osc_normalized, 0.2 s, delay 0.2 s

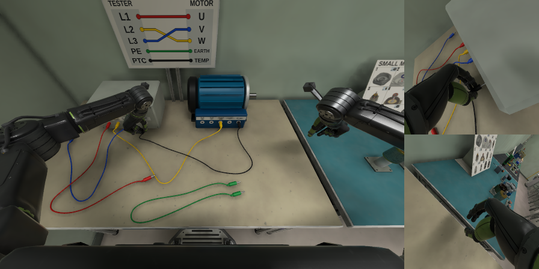R 456 -439 141, 7 3 -100, 30 -95 0, 21, tips 15 29 124, 24 65 125, 7 65 125, -10 40 66, -22 39 60. L 542 280 58, 9 -18 -98, 1 -98 18, 8, tips 14 -34 124, 23 -57 125, 6 -57 125, -10 -43 56, -22 -41 51. Base. Head 0 52. Camera 100 -1 585, 62 0 -79, 0 -100 0

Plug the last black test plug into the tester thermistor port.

[0.000, 0.000, 0.000, 0.000, 0.000, 0.000, 0.56, 0.000, 0.000, 0.000, 0.000, 0.000, 0.000, 0.000, 0.000, 0.000, 0.000, 0.000, 0.000, 0.000, 0.000, 0.000, 0.022, -0.001, -0.003, 0.000, 0.000, 0.000, 1.00, 0.000, 0.000, 0.000, 0.000, 0.000, 0.000, 0.000, 0.000, 0.000, 0.000, 0.000, 0.000, 0.000, 0.000, 0.000, 0.000, 0.000, 0.000, 0.000, 0.000]
